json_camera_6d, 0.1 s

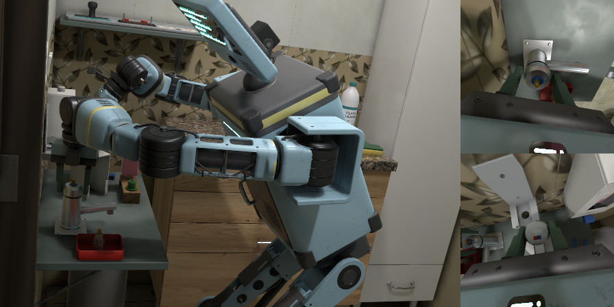R -432 -91 1621, -70 71 6, -26 -33 91, 41. L -405 89 1427, -14 94 30, 99 11 12, 55. Base. Camera 1441, 14 -94 -30
{"right": {"position": [-0.432, -0.091, 1.621], "rotation": [-0.664, -0.624, -0.412, -0.258, -0.326, 0.909], "gripper": 0.041}, "left": {"position": [-0.405, 0.089, 1.427], "rotation": [-0.076, -0.312, 0.947, 0.987, 0.114, 0.117], "gripper": 0.055}, "base": [0.000, 0.000, 0.000]}

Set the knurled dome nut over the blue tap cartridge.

{"right": {"position": [-0.432, -0.091, 1.621], "rotation": [-0.664, -0.624, -0.412, -0.258, -0.326, 0.909], "gripper": 0.031}, "left": {"position": [-0.405, 0.088, 1.428], "rotation": [-0.515, -0.329, 0.792, 0.845, -0.042, 0.533], "gripper": 0.055}, "base": [0.000, 0.000, 0.000]}
